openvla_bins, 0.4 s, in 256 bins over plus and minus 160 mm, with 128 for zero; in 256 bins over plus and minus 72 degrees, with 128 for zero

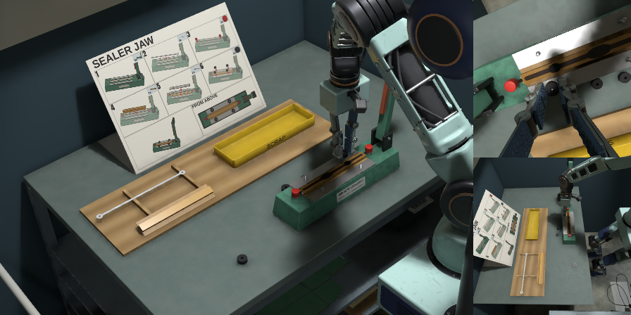R 247 -24 1730, 8 78 62, -84 38 -38, 20. Base. Camera 1151, -8 -79 -61

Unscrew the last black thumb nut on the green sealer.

128 128 129 125 95 102 20 128 128 128
